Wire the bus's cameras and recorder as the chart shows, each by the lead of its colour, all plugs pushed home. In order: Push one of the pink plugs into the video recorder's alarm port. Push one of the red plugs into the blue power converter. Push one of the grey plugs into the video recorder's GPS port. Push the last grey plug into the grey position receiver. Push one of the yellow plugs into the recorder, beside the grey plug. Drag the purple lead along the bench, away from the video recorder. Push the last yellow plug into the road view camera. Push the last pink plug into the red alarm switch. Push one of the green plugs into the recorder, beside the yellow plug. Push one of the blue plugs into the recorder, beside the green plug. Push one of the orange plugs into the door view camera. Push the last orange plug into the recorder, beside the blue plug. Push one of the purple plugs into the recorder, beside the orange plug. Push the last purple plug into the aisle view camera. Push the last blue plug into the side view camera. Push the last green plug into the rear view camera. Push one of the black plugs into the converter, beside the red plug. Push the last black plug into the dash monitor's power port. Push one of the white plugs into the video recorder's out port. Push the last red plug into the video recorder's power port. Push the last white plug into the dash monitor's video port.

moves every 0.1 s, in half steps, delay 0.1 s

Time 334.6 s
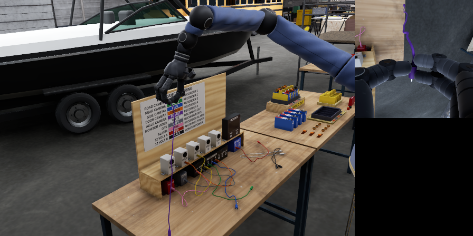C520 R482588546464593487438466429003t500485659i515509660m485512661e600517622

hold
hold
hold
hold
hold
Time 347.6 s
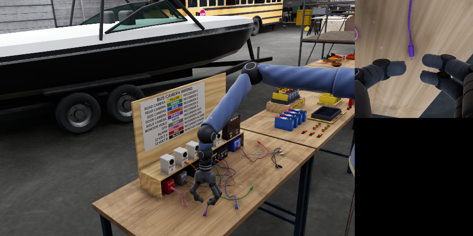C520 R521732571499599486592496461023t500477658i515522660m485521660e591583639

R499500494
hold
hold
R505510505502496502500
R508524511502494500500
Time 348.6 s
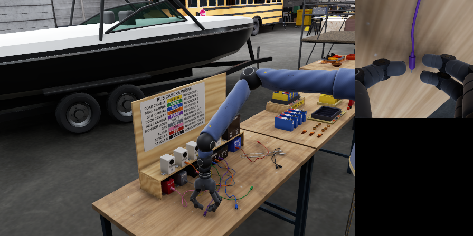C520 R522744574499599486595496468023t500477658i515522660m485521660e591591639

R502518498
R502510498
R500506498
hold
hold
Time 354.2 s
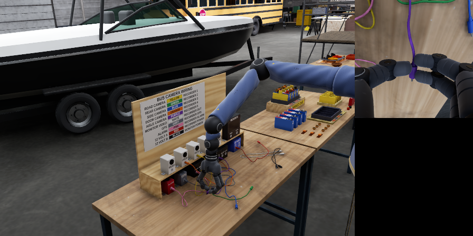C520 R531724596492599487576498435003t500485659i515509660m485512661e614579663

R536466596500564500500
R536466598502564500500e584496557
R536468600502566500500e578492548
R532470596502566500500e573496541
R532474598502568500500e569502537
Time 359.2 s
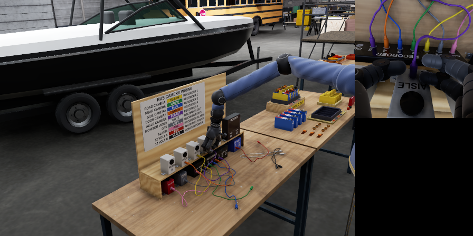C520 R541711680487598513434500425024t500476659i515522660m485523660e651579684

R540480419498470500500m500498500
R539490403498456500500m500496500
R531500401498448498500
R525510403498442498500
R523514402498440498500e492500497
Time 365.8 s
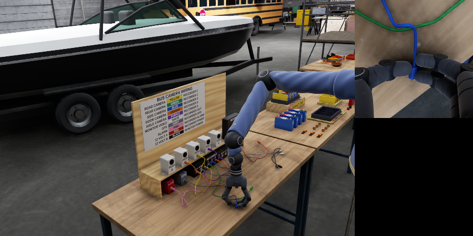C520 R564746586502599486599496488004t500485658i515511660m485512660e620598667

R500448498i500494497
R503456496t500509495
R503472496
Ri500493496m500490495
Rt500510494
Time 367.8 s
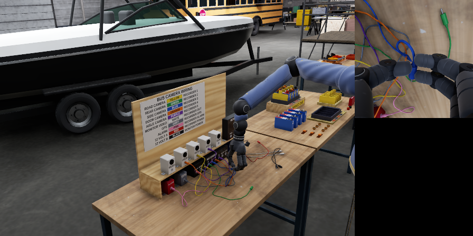C520 R569718639488599493534498406003t500485659i515509659m485512661e667586689

R508476596502564500500e547496511
R506478596502564500500e537494510
R504478598504564501500e529496506
R503480600504564499500e524502504
R499482599502560498500e514500502
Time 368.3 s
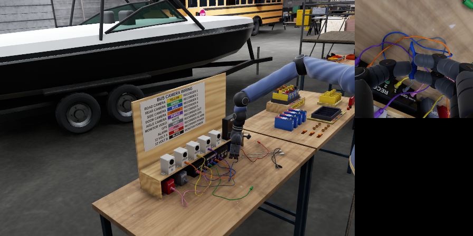C520 R570713665486599502477499403003t500485659i515509659m485512661e677585691

R495486600502556498500e504500501
R489488603502554500500e496500499
R484494595502544500500e486504498
R479498584502534500500e476504496
R479502558504518499500
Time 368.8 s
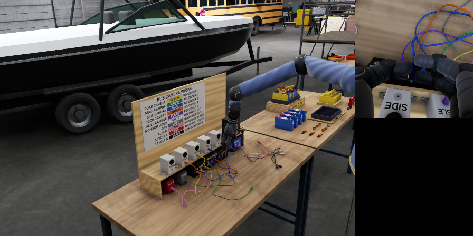C520 R567712691489599507438499421003t500485659i515509659m485512661e676585691

R483502532504508501500
R490502513
R500498502
hold
hold
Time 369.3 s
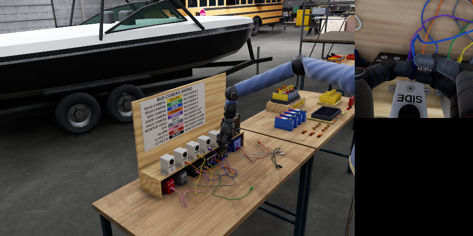C520 R564713696489599509435500424003t500485659i515509659m485512661e674585691

hold
R496494501
R491492507
R489492508
R489496508
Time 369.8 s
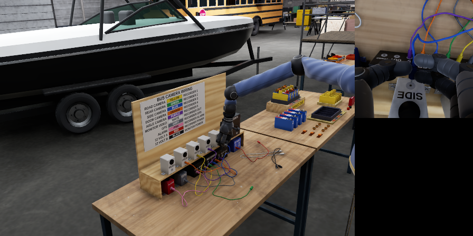C520 R563712698489599509435500424003t500485659i515509659m485512661e672585691

R491498507
R491500505
R493500505
R493498505
R495494503
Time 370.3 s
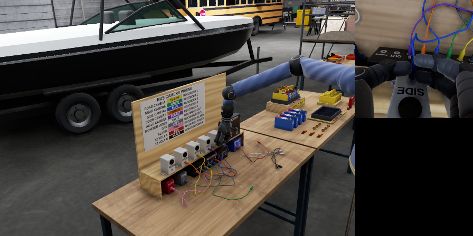C520 R560713700490599509435500424003t500485659i515509659m485512661e670585690

hold
R498496500
hold
hold
R495494503
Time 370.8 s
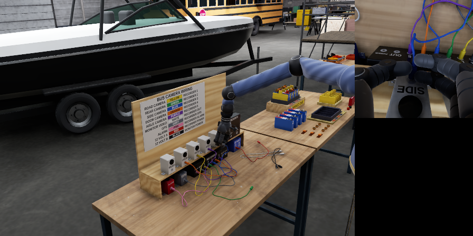C520 R560713700489599510435500424003t500485659i515509659m485512661e670585690

R493494505
R489494508
R486494512
R484494514
R486494512
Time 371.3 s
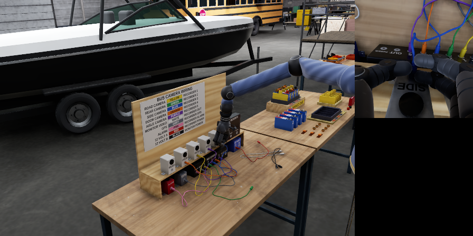C520 R559713701490599509436501424003t500485659i515509659m485512661e668585689

R484494512
R484494514
R484494514
hold
hold
R484494514
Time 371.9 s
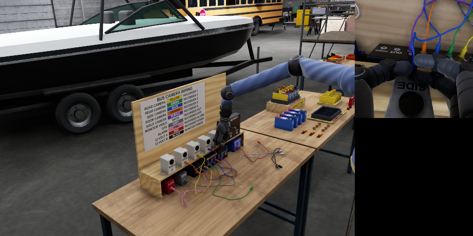C520 R559713702490599509436501423003t500486659i515510659m485512661e667586689

R486494510t500513492i500492495m500488493
R491494505t500504496i500500498m500497496
R496494501t500495499i500508501m500506499
R498494498t500491501i500511502m500509500
R501492496t500491502i500512503m500510501
R501490494t500495501i500506501m500511502
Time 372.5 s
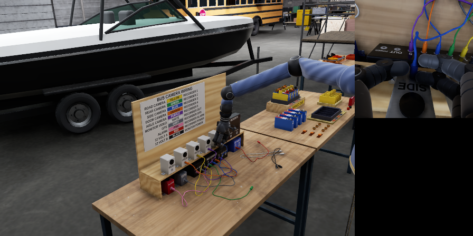C520 R559714702489599510435501424017t500478659i515520660m485515658e669586690

R504484484m500511503
R514474472500502500500m500509503
R531470452500510500500m500503501
R549474428498522500500t500501500m500498500
R556488407498536500500m500496499
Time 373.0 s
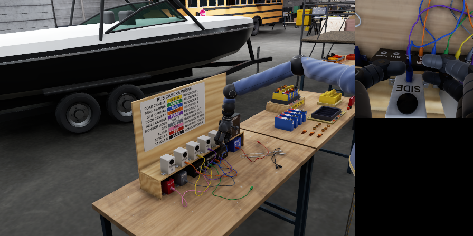C520 R564709693490599510430500429024t500477659i515522660m485525661e675585691

R553504401498546500500e508502503
R546518396498554500500e490502499
R542524395498560500500
R542530395498562500500
R541530399500562500500
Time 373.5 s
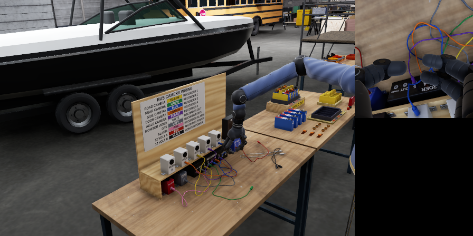C520 R577713667494599513405499470022t500477659i515522660m485522660e675587691

R541534401500564500500
R539536403498564502500e461522490
R537540400498564502500e453522487
R537540402500562502500
R537540404500558500500
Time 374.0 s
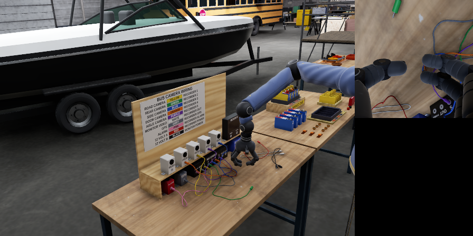C520 R587724642501599515403497526022t500477659i515522660m485522660e663592688

R533542412500550500500
R526536431500538500500
R519530452500524500500
R510518475
R503506490498504500500
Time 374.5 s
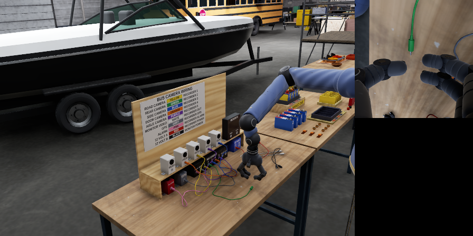C520 R593733627505599514415497553022t500477659i515522660m485522660e654600684

hold
R502496498500500502500
hold
hold
hold
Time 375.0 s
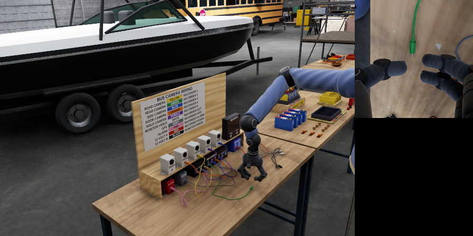C520 R593733626504599514415496553022t500477659i515522660m485522660e655600685

R495510491e488500496
R492524485
R489538480500498498500
R489542478
R494542483500498500500
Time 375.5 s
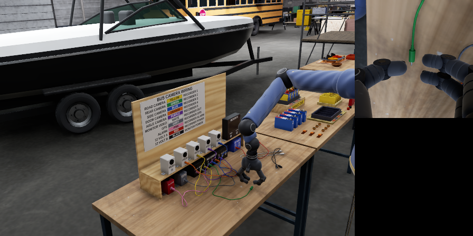C520 R590741623505599514415497552022t500477659i515522660m485522660e648603682

R498536490
R501526494
R501518496
R500510498
R502506498
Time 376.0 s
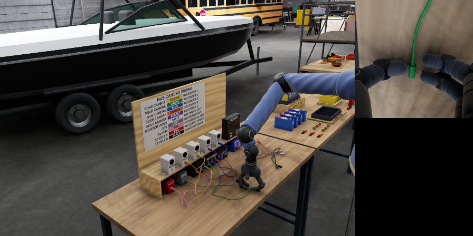C520 R590748622505599514415497552022t500477659i515522660m485522660e647608680

hold
hold
Rt500503500i500496501m500496500
R504496499t500504500m500495500
Rt500504500i500495500m500495500
Rt500504500i500495500m500495500
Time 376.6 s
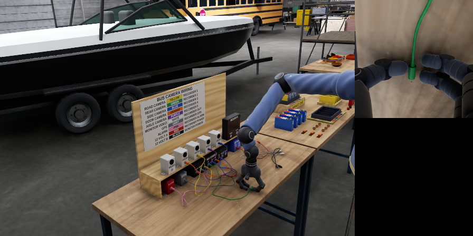C520 R590748622505599514415497552016t500480659i515519660m485518660e647608681

Rt500503500i500495500m500496500
Rt500503500m500497500
Rt500501499i500499499m500498499
Rt500502498i500499499m500498499
Rt500502498i500498499m500497499
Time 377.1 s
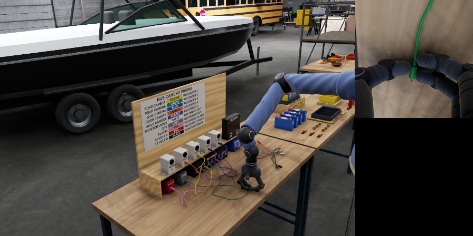C520 R590748622505599514415497552007t500484658i515513659m485514660e647608681

hold
hold
Rt500502499i500498499m500497499
Rt500503499
Ri500497499m500496498
